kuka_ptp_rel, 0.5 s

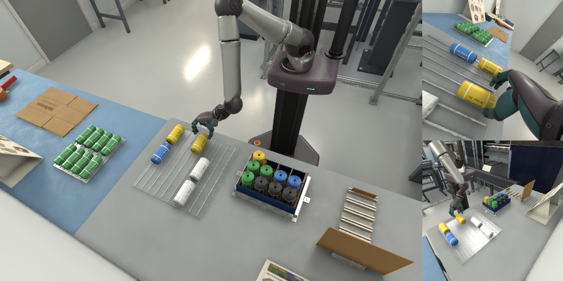R joints 58 55 32 114 64 -58 -18, 418 -325 58, 19 -14 -97, -11 -99 12, 54, tips 15 12 124, 24 81 125, 6 81 125, -10 40 66, -21 39 60. Torso joints 755. Base. Camera 1073 85 955, -55 -31 -78, -37 92 -11

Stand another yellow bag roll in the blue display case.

PTP_REL {A1 -0.93, A2 2.97, A3 -1.36, A4 -1.09, A5 -2.28, A6 -0.49, A7 2.19}
GRIP(54.0)
